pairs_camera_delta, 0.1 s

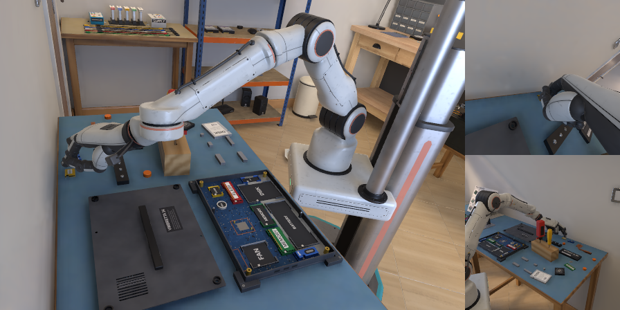R -350 58 826, -34 74 59, -83 -53 19, 15, tips 49 114 130, 30 152 176, 6 149 178, -13 47 96, -28 48 88. Base. Camera 1345, 13 -84 -52

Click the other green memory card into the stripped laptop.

position x=-6 y=+14 z=+2 rotation rx=-0.3 ry=+0.1 rz=+0.5 grip=+1 thumb thumb_x=+0 thumb_y=+0 thumb_z=+0 index index_x=+0 index_y=+2 index_z=+0 middle middle_x=+0 middle_y=+0 middle_z=+0 ring ring_x=+0 ring_y=+0 ring_z=-1 little little_x=+2 little_y=+0 little_z=+0 | base forward=+0 left=+0 turn_left=+0.0
